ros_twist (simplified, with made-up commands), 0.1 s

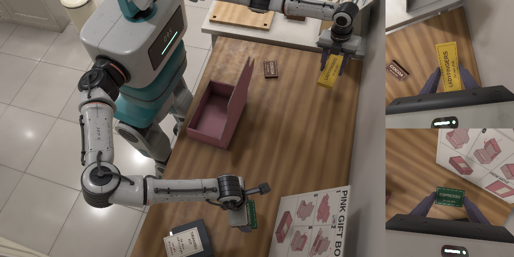R 545 -323 123, 19 10 -98, 46 -89 0, 88. L 637 333 124, 10 -1 -99, 99 -6 10, 57. Base. Camera 598 -571 1133, -30 39 -87, 89 44 -10

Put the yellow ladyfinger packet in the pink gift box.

right_twist: {linear: {x: 0.000, y: 0.000, z: 0.000}, angular: {x: 0.00, y: 0.00, z: 0.00}}
right_gripper: {position: 0.084}
left_twist: {linear: {x: 0.000, y: 0.000, z: 0.000}, angular: {x: 0.00, y: 0.00, z: 0.00}}
left_gripper: {position: 0.049}
cmd_vel: {linear: {x: -0.137, y: 0.000}, angular: {z: 0.04}}
